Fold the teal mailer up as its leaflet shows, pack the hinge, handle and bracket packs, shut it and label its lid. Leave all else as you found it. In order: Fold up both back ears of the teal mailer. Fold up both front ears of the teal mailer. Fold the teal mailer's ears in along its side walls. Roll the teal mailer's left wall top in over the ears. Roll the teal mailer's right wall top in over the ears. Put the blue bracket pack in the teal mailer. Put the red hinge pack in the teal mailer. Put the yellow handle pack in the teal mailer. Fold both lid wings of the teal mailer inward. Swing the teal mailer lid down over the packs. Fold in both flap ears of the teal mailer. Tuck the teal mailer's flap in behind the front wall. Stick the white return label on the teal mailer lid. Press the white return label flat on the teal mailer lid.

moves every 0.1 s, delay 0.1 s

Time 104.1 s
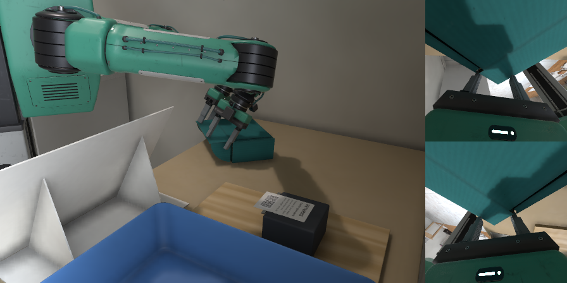C522 R506604514452587487577535446065e522528433 L496604561451587489457465417064e452535625

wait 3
R499499501
R499500501501500499500 L500499498500500499500
R499501501502500497500 L500500498500500497500
R499502501502500494500 L500502498501501494500
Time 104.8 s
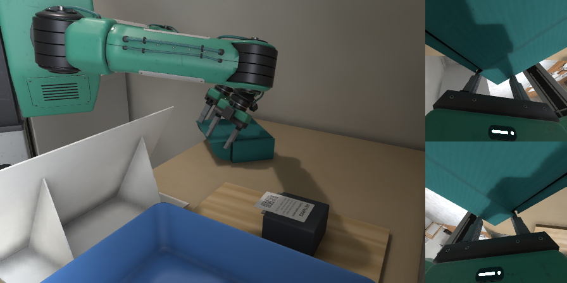C522 R506604514453587488577534446065e522527432 L496604561453587489457466416064e451535625

R499503500503500491500 L500503499502501491500
R500504501503500490500 L500504499502500489500
R500504501503499489500 L501504499502500488500
R500503501503499488500 L501504499502501488500
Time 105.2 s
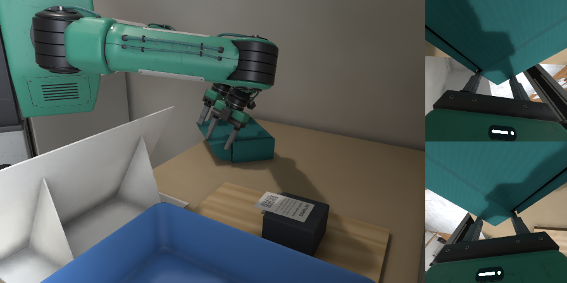C522 R507606514463593491580527447065e522525431 L496606561463593492454474415064e449534628

R500503501504500488500 L501503499503501488500
R500502501503500491500 L501502498502500491500
R500500501
hold
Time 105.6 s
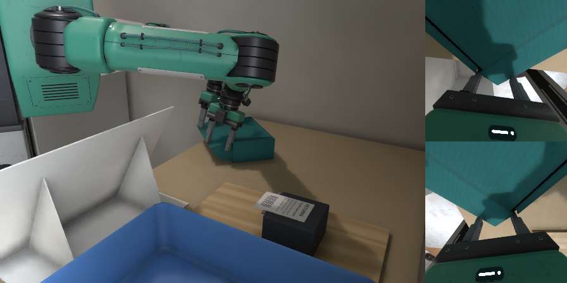C522 R507607514476597494583517448065e522524429 L497607561476597495451483415065e447533630

hold
R500499498 L497497501
R500499496501499498500 L496492504500500499531
R501498495502499493500 L499475503501498498500
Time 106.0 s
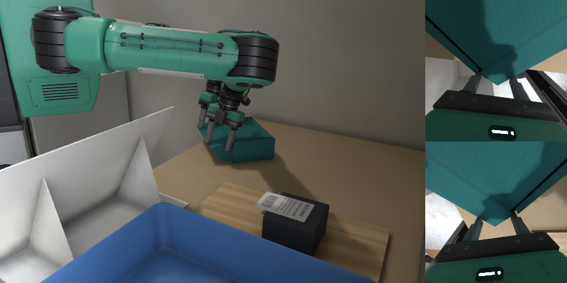C522 R507607514476597494584517448064e522524428 L496607562476597494450483415064e446533631

R501498496503500487500 L506462499502494498500
R501498496504500484500 L518468493505484496500
R501499496503500485500 L529484489507474495500e518489485
R501499497502500490500 L537494487508470494500e523491479
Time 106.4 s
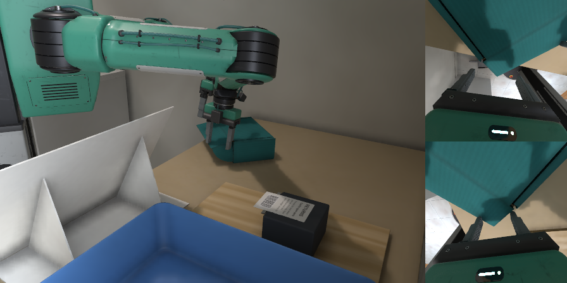C522 R507606513496600500586503449064e522520426 L503595560482598496470491405095e449527629

Re500497502 L541497486508469494500
L542497485508469494500
L541498486509469493500
L540499487509469493500
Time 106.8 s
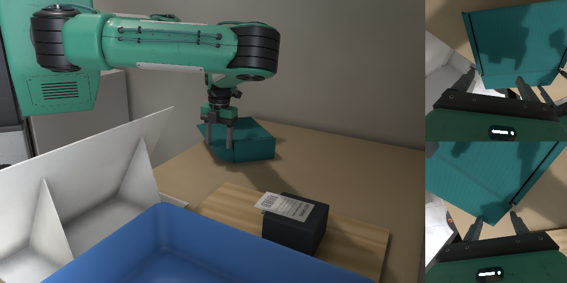C522 R508606512500600501586501449064e522519426 L520594554491600502514503401095e460524617

L540498487509469493500
L538498487508470493500
L537501485508471494500
L540508478505481496500
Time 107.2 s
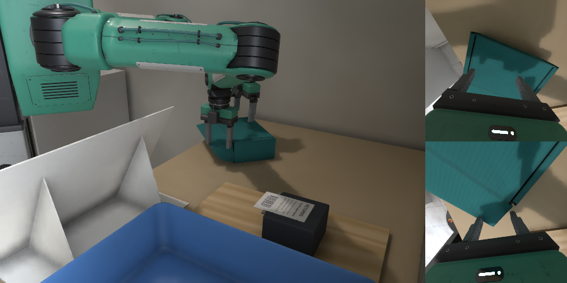C522 R508606512500600501586501449064e522519426 L535594549496599510551511415095e469524602

L541514472503492498500
L527510480
L509503492500500499500
hold
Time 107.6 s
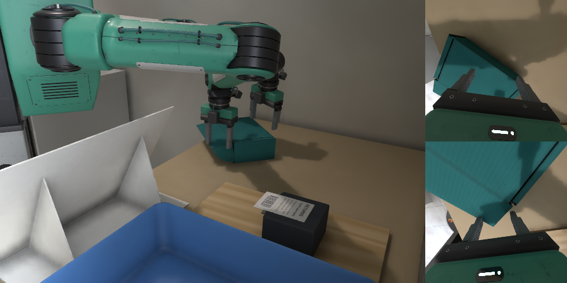C522 R508606512500600501586501449064e522519426 L549598540497599514562513423095e475527585

hold
hold
hold
L498500501
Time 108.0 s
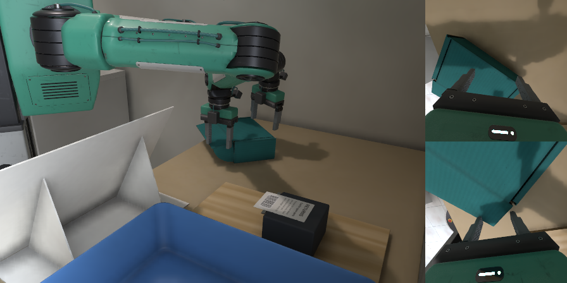C522 R508606512500600501586500449064e522519426 L549598540497599513562512422095e475527586

hold
hold
hold
L500509501500499500500
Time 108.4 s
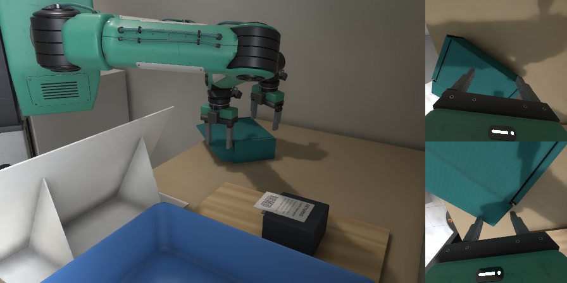C522 R508606512500600501586501449064e522519426 L549598540497599513562512422095e475527586

R500501500 L501517502500498500500
R503502499500498500500 L499518501
R506503498 L497511500
R506506499499499500500 L497505500
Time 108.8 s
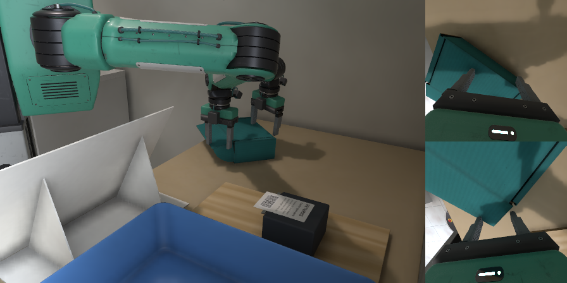C522 R509606512499600501587501450065e521520425 L549605541497599513563512424095e475531585

R504509500499499499500 L498501500
R506511500501500495500 L498501500
R508511500502500490500 L498501500500500500500
R511510500503501486500
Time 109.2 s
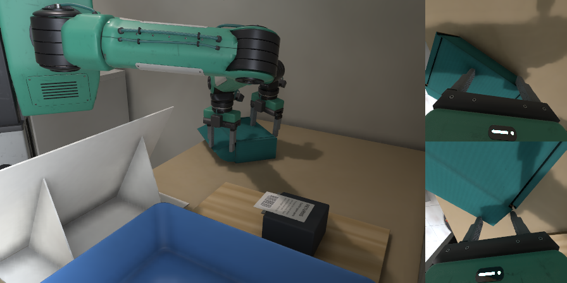C522 R511610512503600502587498451065e521521425 L549605541497599514564512424096e475531585

R512509501503501484500
R513508501503500484500
R514506502503500484500
R515504503504501484500e500504506
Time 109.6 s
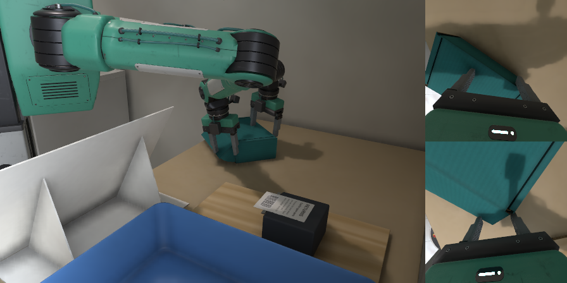C522 R515613513523597508585483451065e521523425 L549605541497599514564512424096e475531585

R515502504504501484500
R515499504503501485500
R515498504503501486500
R516498504502501490500
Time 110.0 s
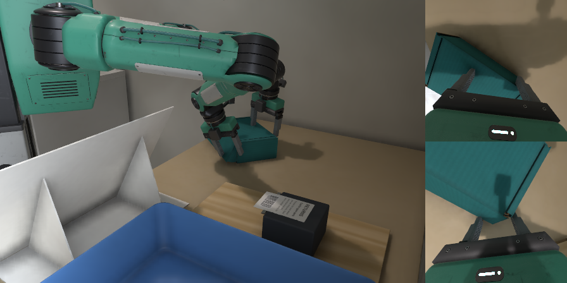C522 R520614514542590513581470449065e521525427 L549605541498599514564512425096e475531585

R517499504
R518498504500501497500
R516498504
R511497503
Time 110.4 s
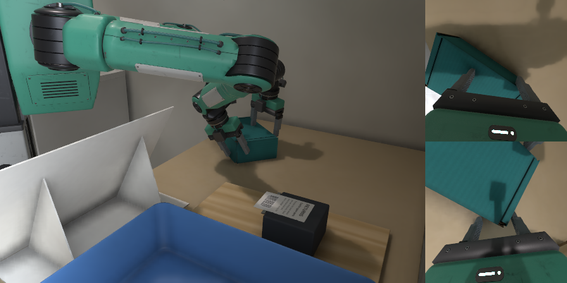C522 R525614515546588514580466450065e521525427 L550605542498599514565512425096e475531584

hold
hold
hold
R494495494501501499500e500496498 L496486497499502500500
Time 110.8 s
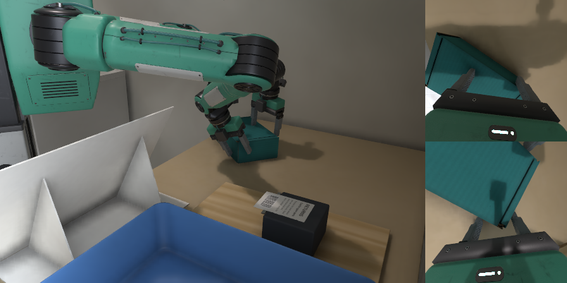C522 R526614515545588514580466450066e521525427 L550604542498599515565512425096e475531585

R483491486500501500500 L495473498499501499500
R486481478500504503500 L482474499494501494500
R498471474500508506500 L466484498487502490500e477496558
R507464472500510509500 L454491497482503488460
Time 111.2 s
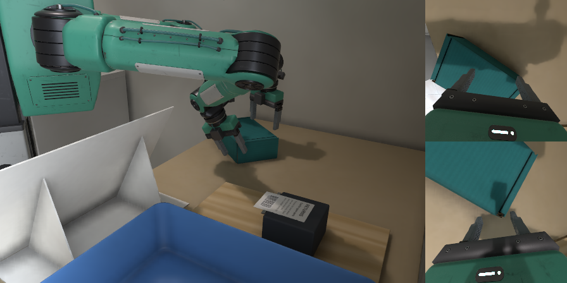C522 R522609508543589512579469448064e520520419 L545597540504600509565504424095e470527599

R511458470500512511500 L448491496480503486460
R516455476500513512460e490473469 L445491491478502485460
R522455490500514513460e495474489 L447490486476503484500
R528460510499514513460e502479509 L455491477475503483474
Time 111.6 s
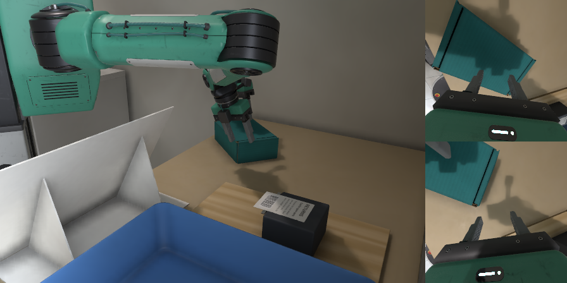C522 R529590498528596506572483432037e517509406 L521592537527593475558464427054e451533625

R532469528499512511463e508486529 L468492465475503482500
R532478540499510509500 L484496453477503484500
R532480544500509508500 L502497443480503486500
R530482544500509508500 L514500438483502489500e513537470
